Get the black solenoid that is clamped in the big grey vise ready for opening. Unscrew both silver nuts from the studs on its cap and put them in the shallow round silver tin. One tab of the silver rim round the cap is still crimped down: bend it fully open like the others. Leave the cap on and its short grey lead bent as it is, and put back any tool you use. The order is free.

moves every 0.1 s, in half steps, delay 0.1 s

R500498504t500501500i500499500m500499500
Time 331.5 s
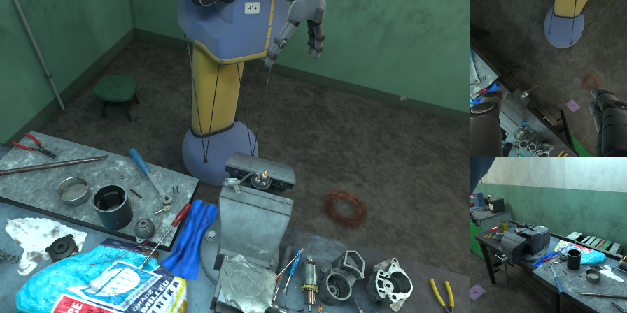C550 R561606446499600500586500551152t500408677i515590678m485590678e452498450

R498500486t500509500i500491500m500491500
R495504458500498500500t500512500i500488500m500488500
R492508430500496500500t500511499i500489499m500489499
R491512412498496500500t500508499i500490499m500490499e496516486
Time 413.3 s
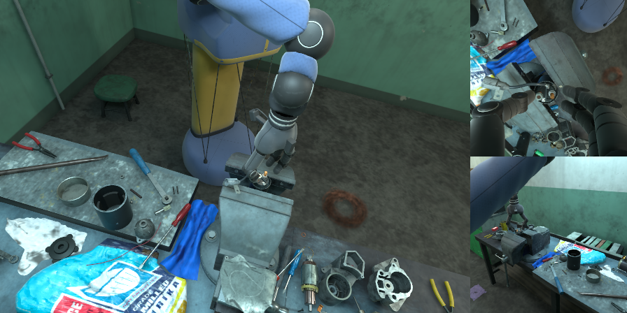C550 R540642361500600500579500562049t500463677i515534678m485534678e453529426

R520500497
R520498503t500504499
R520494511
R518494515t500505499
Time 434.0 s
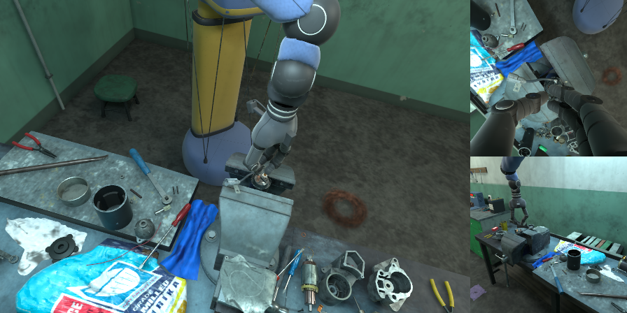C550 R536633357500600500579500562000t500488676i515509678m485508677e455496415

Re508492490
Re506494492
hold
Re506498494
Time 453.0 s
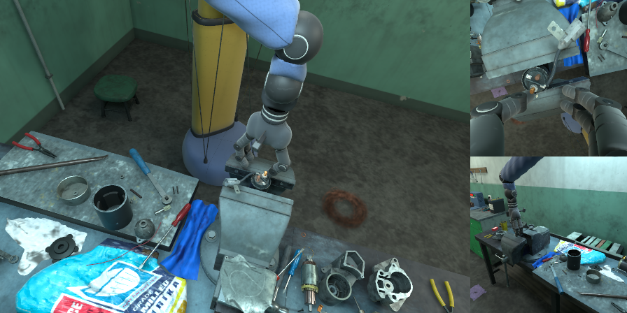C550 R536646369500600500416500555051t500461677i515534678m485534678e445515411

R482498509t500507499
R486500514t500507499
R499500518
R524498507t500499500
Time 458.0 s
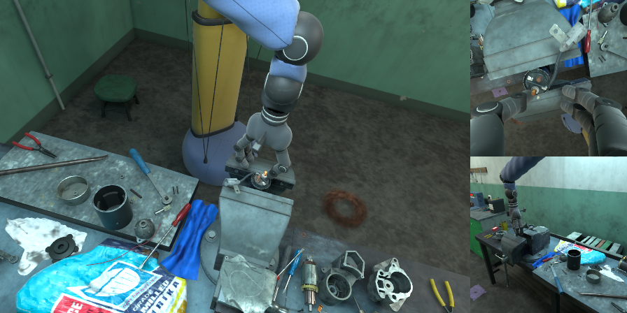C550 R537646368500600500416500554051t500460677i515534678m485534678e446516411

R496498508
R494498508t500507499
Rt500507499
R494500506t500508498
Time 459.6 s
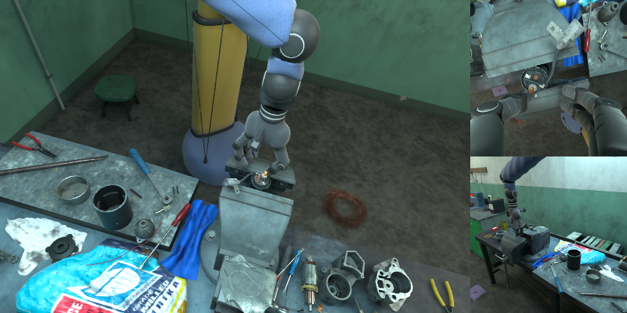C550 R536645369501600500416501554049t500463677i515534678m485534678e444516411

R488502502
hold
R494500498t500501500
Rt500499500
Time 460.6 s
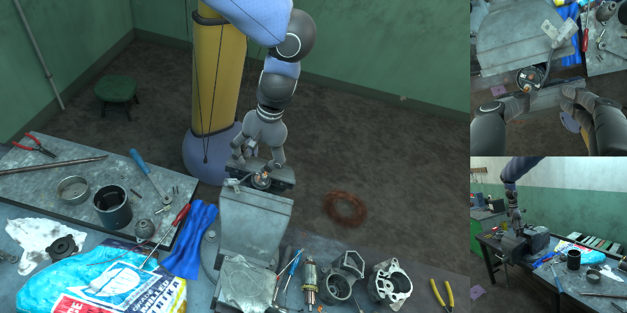C550 R534646370501600500415500553043t500468676i515534678m485534678e443515412

R496496510t500494501
R497496516
R501496518t500497501
R514496510t500501500
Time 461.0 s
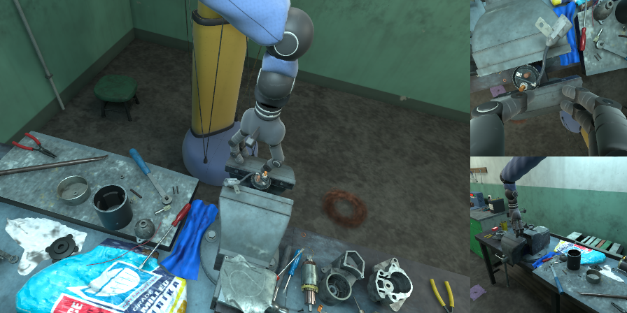C550 R533646372500600500416500554049t500462677i515534678m485534678e442515412

R532494497
R537496479
R521496463
R501498464
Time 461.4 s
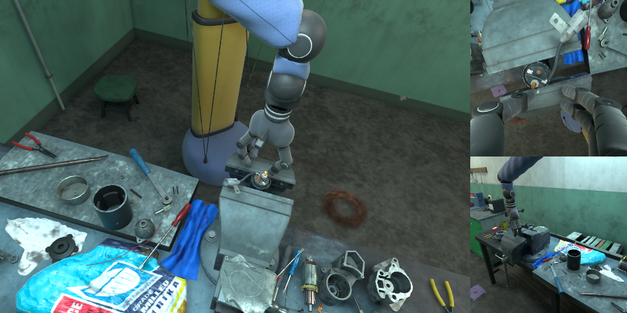C550 R539646369500600500416500555048t500463677i515534678m485534678e447515410

R487496484
R484496503
R491496516
R497498520t500502500
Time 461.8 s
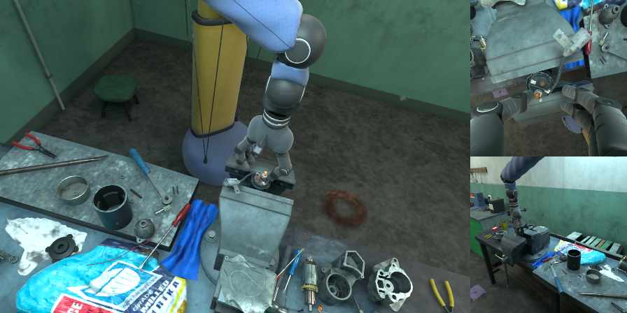C550 R537646366500600500416500555050t500461677i515534678m485534678e447516410

R499498522t500504499
R495498520
R489498516t500505499
R486498512
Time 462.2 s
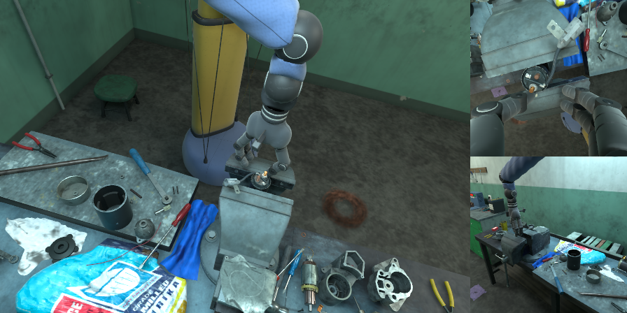C550 R536646370500600500416500554049t500462677i515534678m485534678e445516411

R484498507
R486498510t500503500
R495498516
R512498514t500499500e512496496
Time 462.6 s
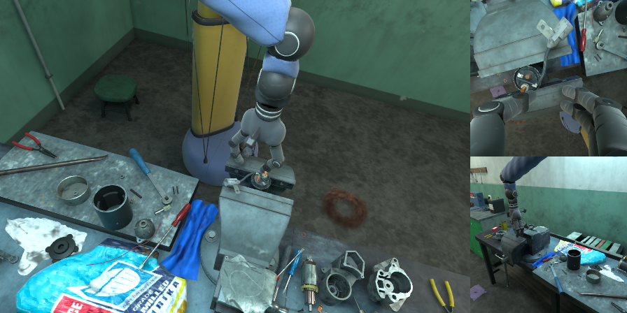C550 R533646372500600500416500554045t500466676i515534678m485534678e442516412

R534496501t500498500
R539494481
R523496465
R501496464
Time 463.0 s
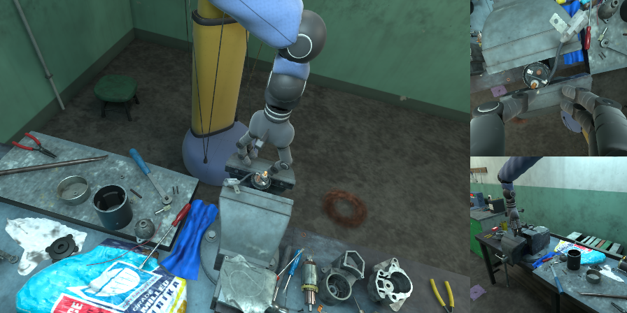C550 R539646369500600500416500555047t500465676i515534678m485534678e447515410

R487496484
R484496505
R491496516
R497498520
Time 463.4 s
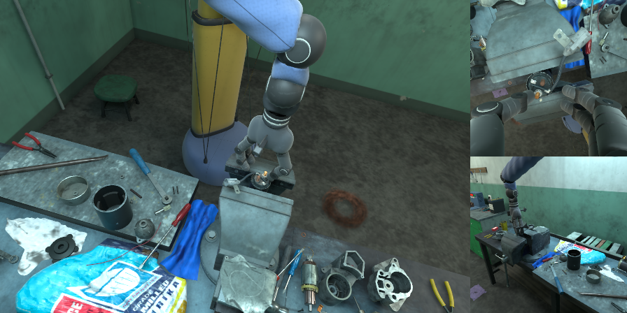C550 R537646366500600500416500555050t500462677i515534678m485534678e447515410

R497498520
R493498520t500503500
R489498516t500504500
R486498512
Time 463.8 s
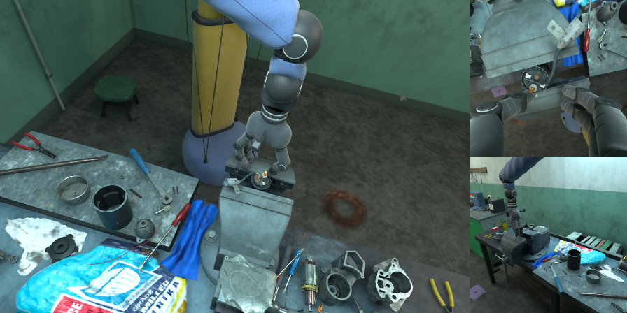C550 R536646370500600500416500554050t500462677i515534678m485534678e445516411

R484498509t500504499
R486498510t500504499
R493498516
R512496514
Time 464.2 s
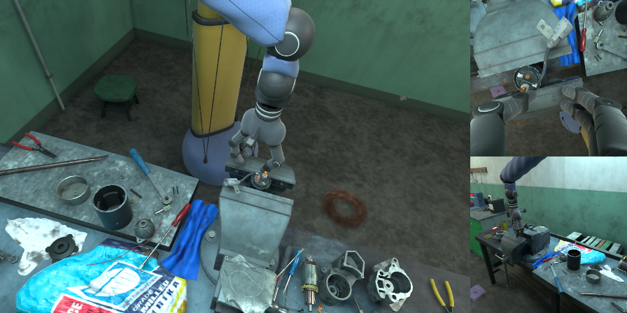C550 R533646371500600500416500554046t500466676i515534678m485534678e442516412

R534496501t500499500
R541496481t500498500e544500485
R523496465e536496489
R505496464
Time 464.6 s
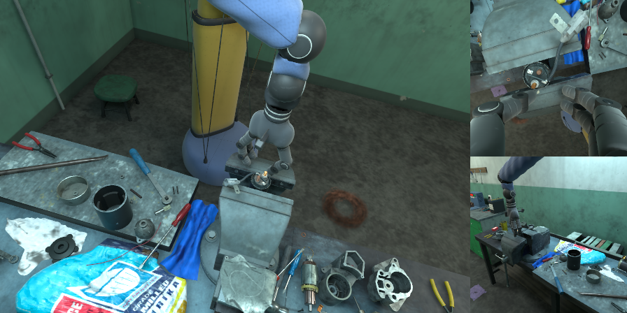C550 R539646369500600500416500555047t500465676i515534678m485534678e447516410

R499496482
hold
hold
hold
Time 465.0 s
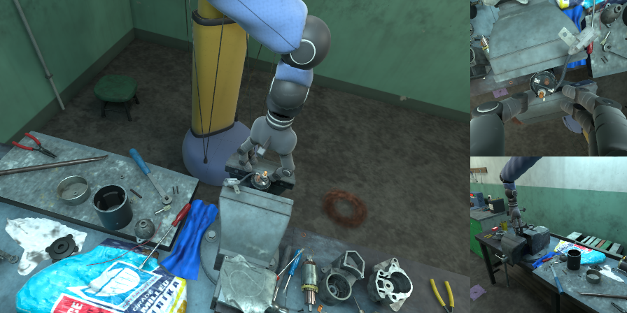C550 R539646365500600500416500555047t500464676i515534678m485534678e450515410

hold
hold
hold
hold
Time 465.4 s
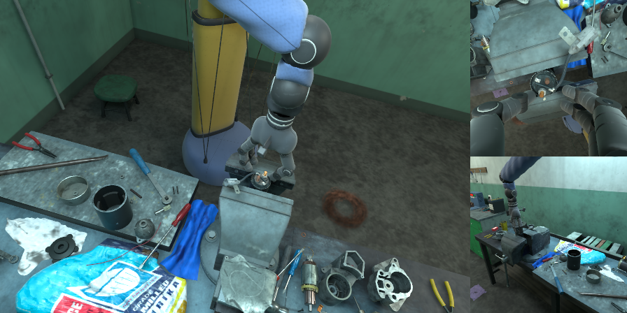C550 R539646365500600500416500554047t500464676i515534678m485534678e450515410

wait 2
R496496508
R492498512
R490498512
R490498510
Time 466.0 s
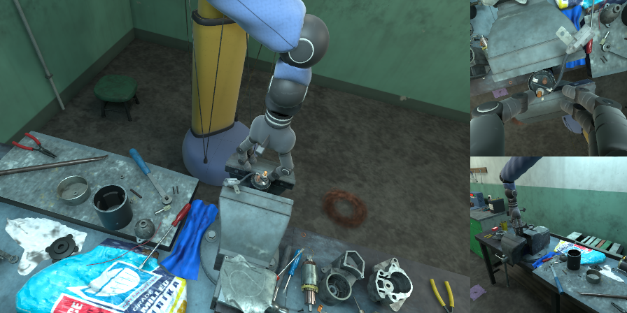C550 R538646366500600500416500555047t500464676i515534678m485534678e448515410

R490498508t500501500
R492498506
R492500506t500505500
R492500508
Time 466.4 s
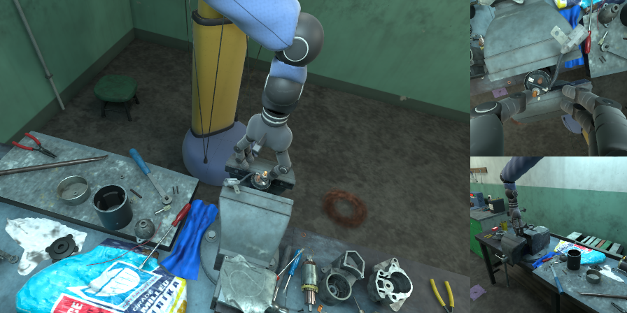C550 R537646367500600500416500554052t500460677i515534678m485534678e446515411

Rt500507499
R492500508t500509499
Rt500510499
R492502508t500512498
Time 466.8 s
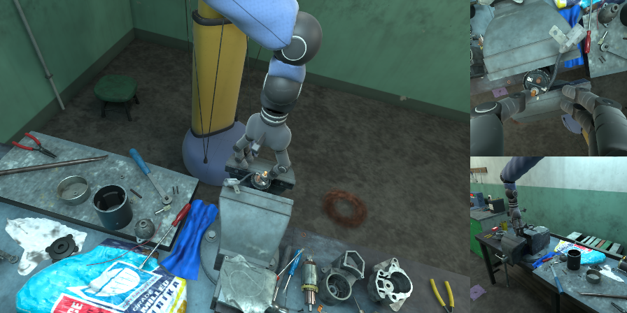C550 R536646368501600500416501554053t500458677i515534678m485534678e445515411

Rt500512498
R492500506t500513498
R490500506t500514498
Rt500514497
